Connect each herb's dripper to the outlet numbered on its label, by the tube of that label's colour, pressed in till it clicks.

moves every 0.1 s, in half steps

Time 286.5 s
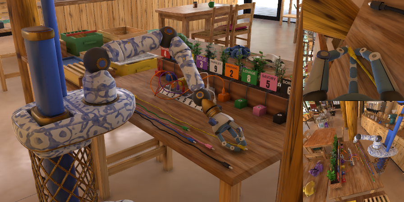C522 R580666532549555432468584544017t500476647i512506647m489506647e516579628

Rt500505500
Rt500505500
Rt500505500
Rt500505500
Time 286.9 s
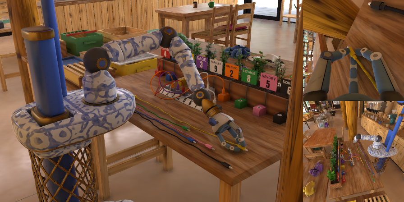C522 R580666532549555432468584544014t500481647i512506647m489507647e516579628

Rt500506500
Rt500507497i491495495m509494495
Rt500519489i475485482m525485482
Rt500529479i463479465m537478465
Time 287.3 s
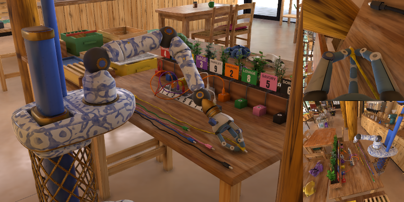C522 R580666532549555432468584544008t500486646i510505645m491505646e516579628

Rt500531477i462479461m538479461
R500498500i462480462
R500494500
R500488500504500502500t500529479
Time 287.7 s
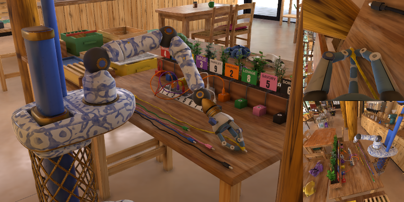C522 R580665532549555432468584544006t500487645i509505645m492505645e516578628

R499478498511500506500
R499470498516500513500
R502460499522500516500
R503454500524500519500
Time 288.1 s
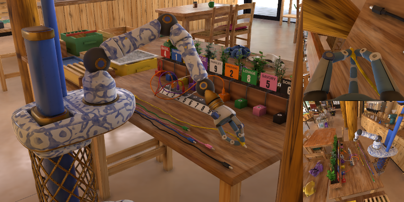C522 R580660533545565439462576553006t500487645i509505645m492505645e516564619

R503452497523500517500
R502458499519500513500
R502474499512500508500
hold
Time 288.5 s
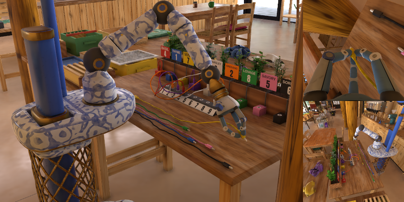C522 R580652532538577448455564562006t500487645i509505645m492505645e513549607

hold
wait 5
Rt500528480i462480462m538480461
hold
R498484504503496503500
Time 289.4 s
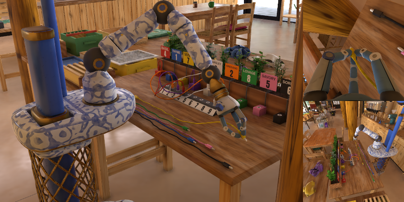C522 R580652532538577448455564562006t500487645i509505645m492505645e513549606

R496462511508492506500
R494438518512486508500
R497420527516482513500e446424456
R494408539519478516500e438424453
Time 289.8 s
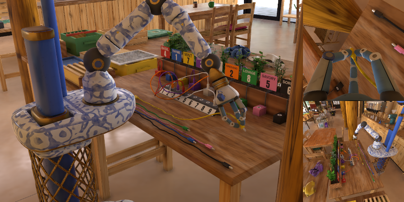C522 R579641536537583458446556562006t500487645i509505645m492505645e505536599

R493404553521476519500e433428450
R491414569520474520500e439444460
R489434586520474520500
R488458603519476518500
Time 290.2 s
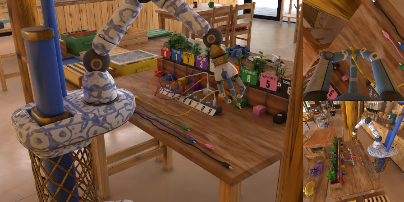C522 R577624551532592476429540558006t500487645i509505645m492505645e492524592

R488474611516476518500
R489484615516478518500i461481462m538480461
R489486615516478518500
R489486615516478518500
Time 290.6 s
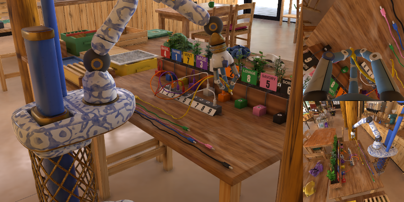C522 R574619574523597490416525549006t500487645i509506645m492506645e489522594

R487486614513478518500
R489486615511478519500e509508526
R489488615511478519500e514512528
R489488615513478521500e518516527
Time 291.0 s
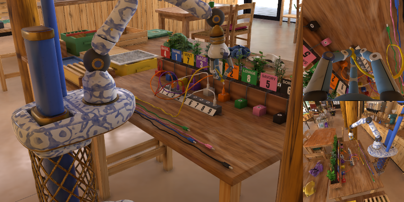C522 R572617599511599501407510536006t500487645i509506645m492506645e490523599

R487486614511478519500
R487486614510478521500
R489488613510478521500
R489494613509478519500t500527481i461481461m539481460
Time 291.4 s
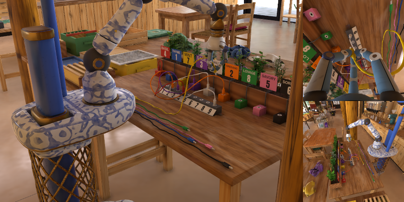C522 R569614623495600508402494521006t500487645i509506645m492506645e495528605

R488504611507480520500
R487532598504484517500
R487566577503488513500
R488592550502492509500
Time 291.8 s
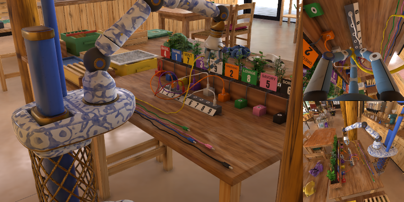C522 R566618642483598510402482509006t500487645i509506645m492506645e503538613

R488606526501496507500
R484602509498498507500
R478590496494498508500e517536520
R477570488492498509500t500529478i463478462m537478461e513530518
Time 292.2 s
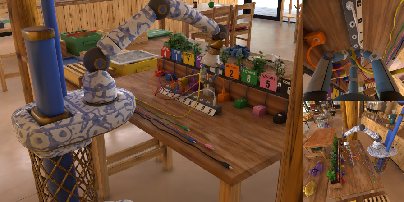C522 R562641647475597508403475506006t500487645i509506645m492506645e508547617

R478552487492498509500
R485530489495498507500
hold
hold
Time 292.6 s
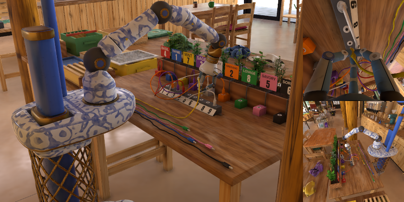C522 R559649645471595504405470506006t500487645i509505645m492505645e510550619

hold
hold
hold
hold
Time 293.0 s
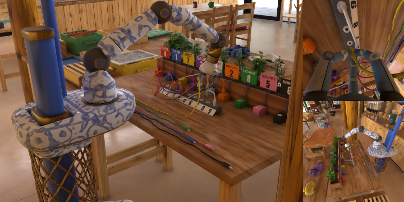C522 R559649645471596504405470506006t500487645i509505645m492505645e510550619

R499506496
R499514493497500500500
R500516494
R502514499
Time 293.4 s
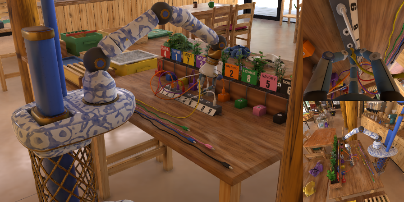C522 R559651644471596503405471506006t500487645i509505645m492505645e510551619

R500512500
R498510501
R497508503
R497508503
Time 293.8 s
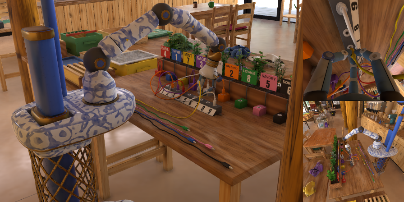C522 R559653644471596502405471506006t500487645i509505645m492505645e511552619

R498508501
R500508500
R500512500
R500514500
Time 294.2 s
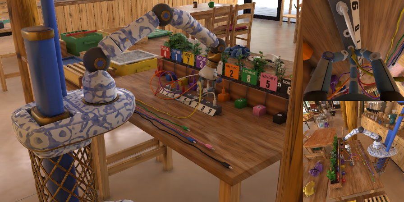C522 R559655644471596503405471506006t500487644i509505645m492506645e511553619

R500512500
hold
hold
hold
R500510500
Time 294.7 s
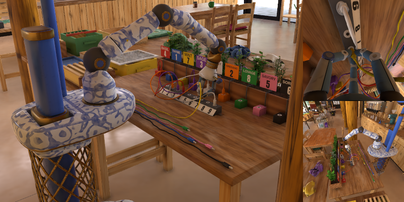C522 R559655644471596503405471506006t500487644i509505645m492506645e511554619

R502516499
R502520499
R502524499
R500526500
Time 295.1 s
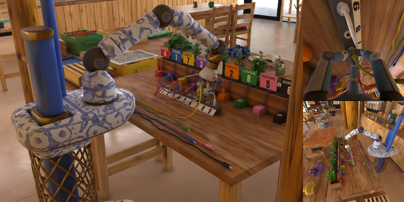C522 R559656644471596503405471506006t500488644i510506645m493506645e512555619

R500530500t500528480m536477463
R500532500
R500532500
hold
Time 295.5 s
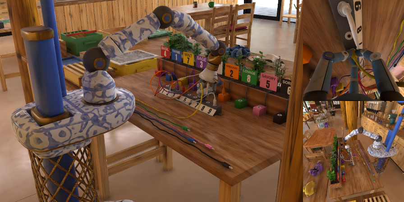C522 R559658644471596503405471506006t500490642i510506645m493508645e512556620

R502526499
hold
hold
hold
R499516498
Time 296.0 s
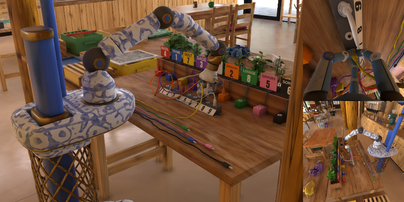C522 R559658644471596503405471506006t500490642i510507645m493508645e513556620

R497508500
R496500498
R496492498
hold
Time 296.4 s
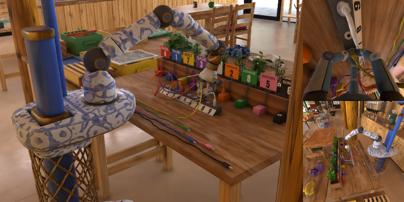C522 R559657644471596502405471506006t500489643i510505645m493507645e512555619

hold
R499494498t500527481i462479462
Rt500516490i473485477m524483478
Rt500491500i500501496m497499496
Rt500474503i522514501m475512501
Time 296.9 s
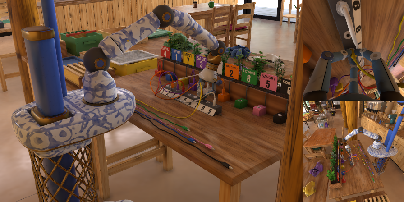C522 R559657644471596502405471506010t500484643i511505644m491506644e512554619

Rt500471503i526517501m471515501
Ri529518502m473515503
Rt500492501i521512499m488507501
Ri514508498
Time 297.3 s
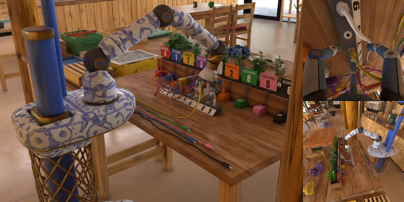C522 R559657644471596503405471506071t500459647i540524646m464521646e512554619

Ri508504499m501500500
Ri503501500
R500496500i499499501
R504476499500500497500i497497501
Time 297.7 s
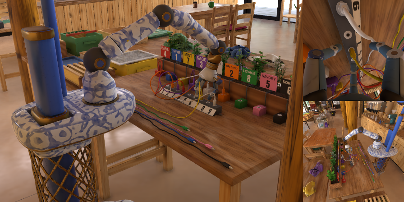C522 R559656644471596503405471506072t500459647i544526645m465521646e512554619

R514450498501500492500i495496501
R533428498500500484500i495496501
R550412497498500476500i495496501
R557396496498500473500i495496501e466456500
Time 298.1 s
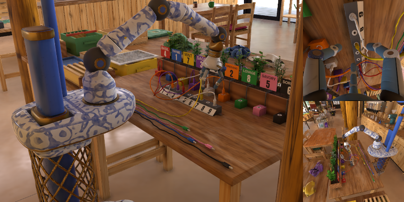C522 R567640643484599502401484506067t500459647i538522647m465521646e508547618

R548384498498504473500i496498500
R515384505497524481500i498499500
R475396511498546489500
R446424517498560494500
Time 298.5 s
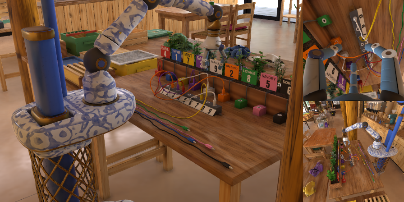C522 R570619644497600502403496523065t500459647i535520647m465521646e498535618

R432452519499566498500
R430476520498570501500
R432488519498570501500
R432498519498570501500
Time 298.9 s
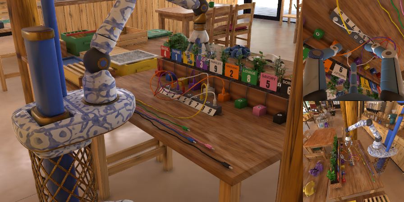C522 R554612649499600502430498572065t500459647i535520647m465521646e484525618

R432502519498570501500
R433506518498570501500
R433508518498570501500e450480509
R433508518498572501500
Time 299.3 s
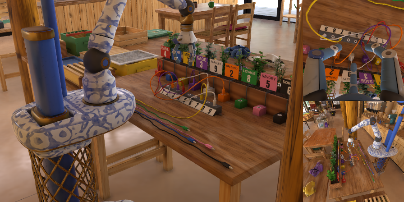C522 R540614653501600502475498597065t500459647i535520647m465521646e473519619

R435506519498570501500
R435508517498570501500
R435508517498570501500
R433506518498570501500
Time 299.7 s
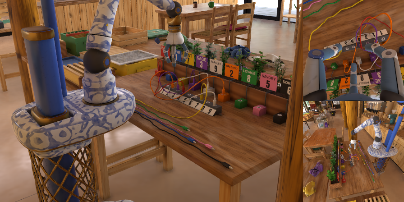C522 R526615657501600500526499597065t500459647i535520647m465521646e464516619

R435506519498570501500
R436508518500570503500
R436508518500570503500
R433508518500572503500
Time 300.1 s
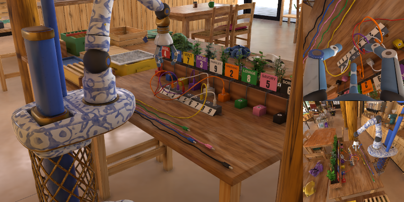C522 R512617661501600500570500571065t500459647i535520647m465521646e457514618

R433508518500572503500
R435506517500570503500
R436506518500570503500
R436508518500570503500e472496498
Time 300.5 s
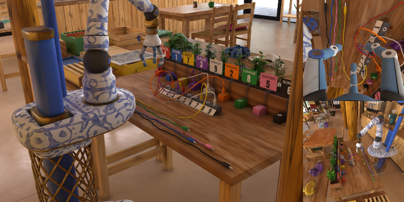C522 R498619665499600500596501527065t500459647i535520647m465521646e451513616

R433508518500570503500
R433510518500570503500
R435516517500572503500
R436530518501570502500
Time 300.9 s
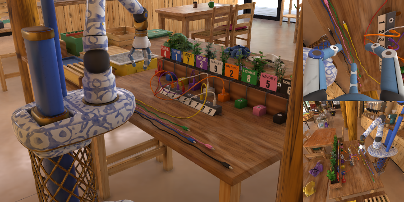C522 R484622669498600500597502476065t500459647i535520647m465521646e446512616

R436550518501570502500
R442580516501566502500
R452606512501556502500
R461612510501546502500
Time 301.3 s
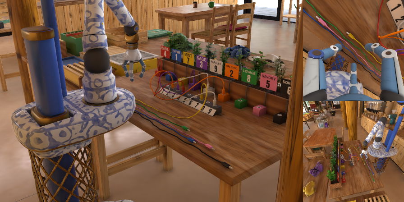C522 R473640672498600501577503437065t500459647i535520647m465521646e441516626

R471602506501536502500
R479582503501528502500
R486558502503520500500
R491532502
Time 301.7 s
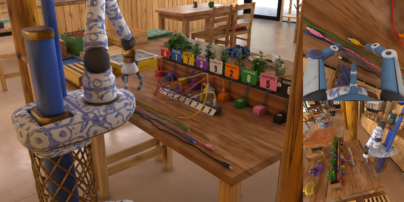C522 R468656673498600502564503423065t500459647i535520647m465521646e441524639

hold
R500500500500500500500
hold
hold
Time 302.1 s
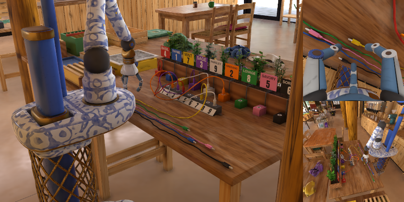C522 R468656673498600502564503423065t500459647i535520647m465521646e441524640

Rt500511500i491495500m509494500
Ri487493501m512493501
Ri487493501m512493501
Ri487493500m513493500
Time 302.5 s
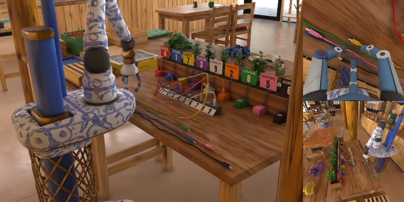C522 R468656673498600502564503423041t500470647i524514648m476514647e441524640

Ri491495499
Rm506496499
hold
hold
hold
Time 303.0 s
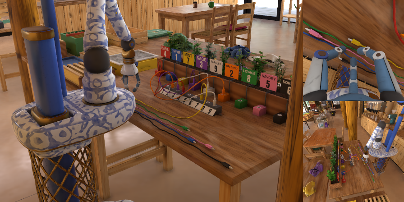C522 R468656673498600502564503423030t500470647i517510647m483510647e441524640

R508514503500498500500
R514530507500494500500
R517538507500494500500
R515536508500494500500
